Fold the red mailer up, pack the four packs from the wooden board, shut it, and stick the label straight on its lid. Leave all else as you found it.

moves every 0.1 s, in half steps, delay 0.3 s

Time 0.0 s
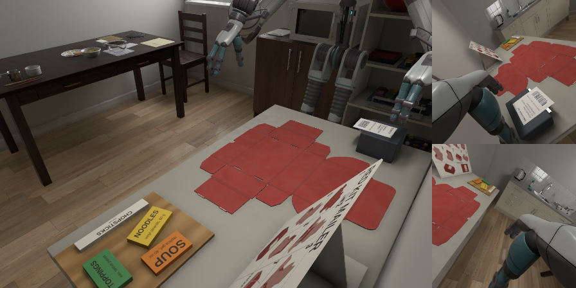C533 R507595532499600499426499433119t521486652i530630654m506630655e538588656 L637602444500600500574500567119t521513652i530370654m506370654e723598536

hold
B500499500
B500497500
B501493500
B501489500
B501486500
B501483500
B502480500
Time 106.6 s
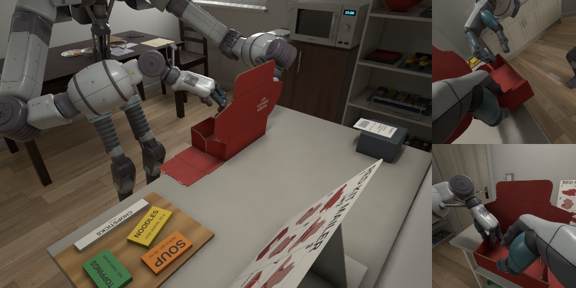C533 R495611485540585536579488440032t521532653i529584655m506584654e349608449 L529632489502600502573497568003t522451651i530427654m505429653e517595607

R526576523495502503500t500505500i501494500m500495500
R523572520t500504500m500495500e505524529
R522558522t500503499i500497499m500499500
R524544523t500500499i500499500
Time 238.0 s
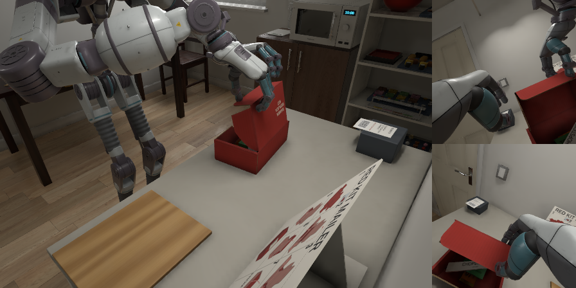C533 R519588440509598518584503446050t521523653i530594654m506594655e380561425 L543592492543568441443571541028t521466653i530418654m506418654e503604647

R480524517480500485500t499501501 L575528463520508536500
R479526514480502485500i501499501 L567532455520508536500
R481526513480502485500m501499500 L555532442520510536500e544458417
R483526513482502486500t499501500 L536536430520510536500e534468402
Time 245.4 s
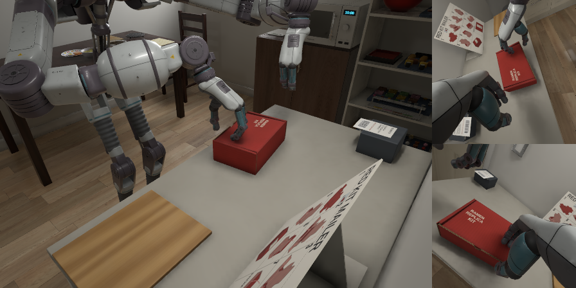C533 R503618449494600505584508446050t521523653i529592654m506593655e373573427 L558593492520592535529460587027t522466653i530418654m506418654e536556599

Ri501504501 L494510576512538489500
L495510572513538487500
L503512556511536485500
L511516531510534482500
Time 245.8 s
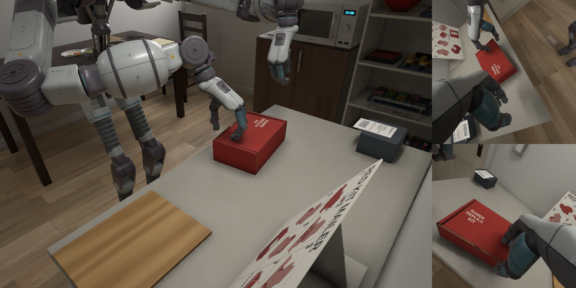C533 R503618449494600505584508446050t521523653i530592654m506593655e373573427 L558594507539586534546451574027t522466653i530418654m506418654e537555612

Ri502504501 L521518499506534481500
L531522474505532478500
L536524461504532476500
L536524459504532474500
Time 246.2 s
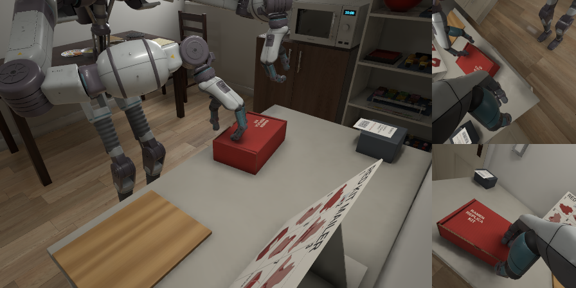C533 R503618449494600505584508446050t521523653i530593654m506594655e373573427 L559596517557578527556440557027t522466653i530418654m506418654e537553622

Ri501505502 L536524461504534474500
Rm500501500 L535524463504534476500e501498485
L537524464504534476500e501498490
Rm500499500 L540524462502534475500e501500492
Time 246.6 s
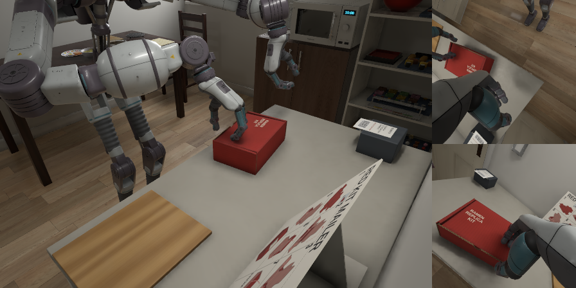C533 R503618449494600505584508446050t522523653i530592655m506594655e373573427 L567600508575565512556427540027t522466653i530418654m506418654e537554618

Ri500506501 L540528462502534475500
L540526462502532473500
Ri500506500 L539526464504532474500
R497528501 L539526464504534476500
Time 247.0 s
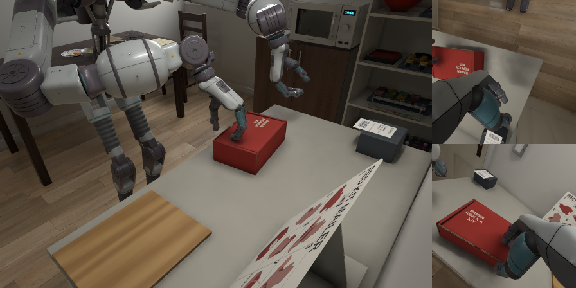C533 R503617449494600505584508446050t522523653i530592655m506594655e373573427 L575604501586550494550417526027t522466653i530418654m506418654e537554616

Ri501506500 L540526462504534476500
Ri501506501 L541528463502534475500
Ri501506501 L541528463502534475500
L543526466504534476500
